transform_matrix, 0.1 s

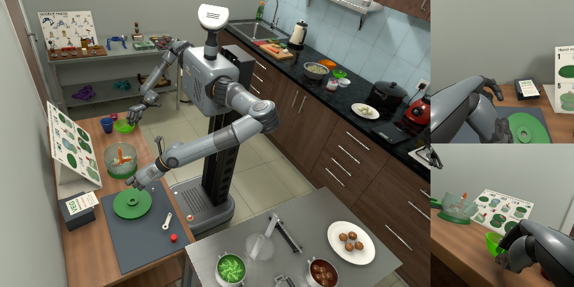R 358 -302 833, 46 43 -78, 82 14 55, 0, tips 17 40 123, 24 57 125, 6 55 124, -13 42 60. L 516 302 1026, 18 -45 -88, -93 -36 0, 21, tips 17 -20 107, 26 -72 109, 6 -44 75, -13 -40 66. Base. Camera 697 1022 1892, -45 -60 -66, -86 50 12
right matrix: -0.342 0.821 0.458 0.358 0.895 0.135 0.426 -0.302 0.288 0.555 -0.781 0.833; gripper: 0.000; thumb: 0.017 0.040 0.123; index: 0.024 0.057 0.125; middle: 0.006 0.055 0.124; ring: -0.013 0.042 0.060
left matrix: 0.315 -0.933 0.176 0.516 -0.818 -0.361 -0.448 0.302 0.481 -0.002 -0.876 1.026; gripper: 0.021; thumb: 0.017 -0.020 0.107; index: 0.026 -0.072 0.109; middle: 0.006 -0.044 0.075; ring: -0.013 -0.040 0.066
base: 0.000 0.000 0.000

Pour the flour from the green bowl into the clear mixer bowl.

right matrix: -0.342 0.821 0.457 0.359 0.894 0.135 0.427 -0.302 0.289 0.555 -0.780 0.833; gripper: 0.027; thumb: 0.017 0.024 0.123; index: 0.025 0.070 0.125; middle: 0.006 0.070 0.125; ring: -0.013 0.040 0.066
left matrix: 0.316 -0.932 0.175 0.516 -0.818 -0.361 -0.448 0.302 0.482 -0.002 -0.876 1.026; thumb: 0.017 -0.021 0.108; index: 0.026 -0.072 0.108; ring: -0.013 -0.041 0.066
